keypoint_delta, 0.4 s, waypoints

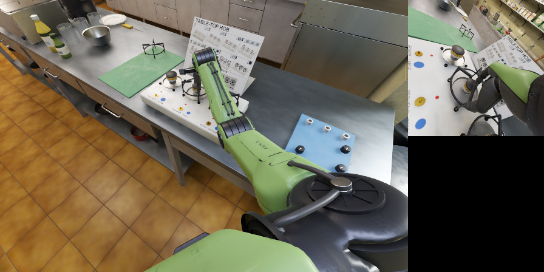R -24 522 660, 4 100 4, -18 -3 98, 28, tips 21 17 124, 20 74 126, 6 45 63, -10 43 56. Base. Head -26 54. Camera 672, 0 81 58, 100 0 0

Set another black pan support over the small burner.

R499508499498499516503499487t502534490i500465487m500500500r500500500 B500500500 E500500
